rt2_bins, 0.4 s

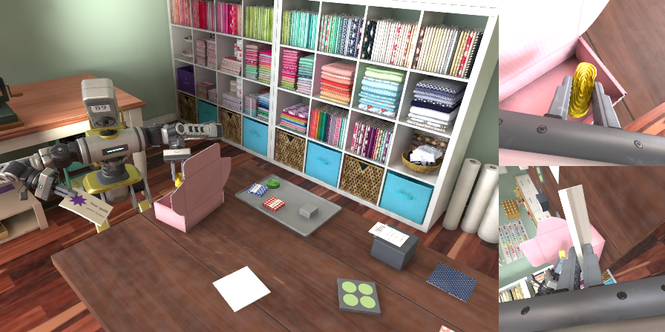R 424 -235 205, 51 73 -46, -26 -37 -89, 6. L 473 162 179, 61 -26 -75, -40 -92 -1, 26. Base. Camera 1705 -296 962, -73 48 -49, 54 84 2

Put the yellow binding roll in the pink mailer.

0 128 128 128 128 128 128 255 128 128 128 128 128 128 196 156 130 161
